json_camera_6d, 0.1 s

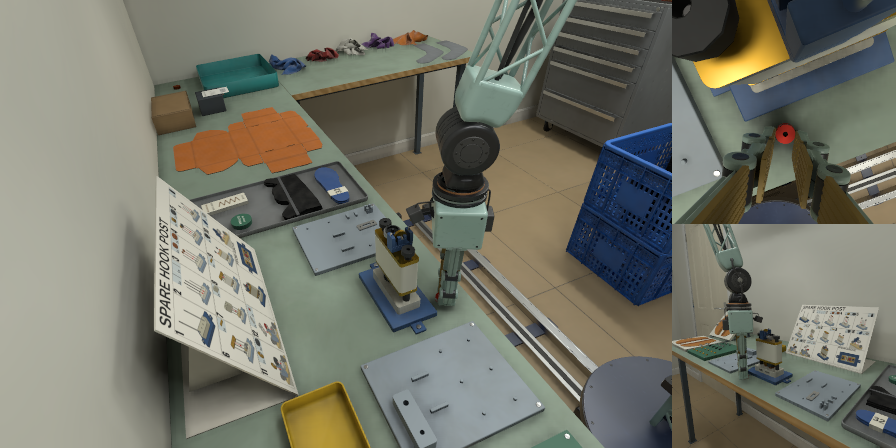R 228 136 824, 8 79 61, 16 -62 77, 21. Base. Camera 647, -8 -79 -61
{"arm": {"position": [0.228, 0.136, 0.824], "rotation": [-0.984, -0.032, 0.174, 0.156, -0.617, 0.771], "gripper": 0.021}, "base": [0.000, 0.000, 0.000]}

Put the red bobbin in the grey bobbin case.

{"arm": {"position": [0.228, 0.134, 0.822], "rotation": [-0.985, -0.029, 0.171, 0.152, -0.617, 0.772], "gripper": 0.014}, "base": [0.000, 0.000, 0.000]}
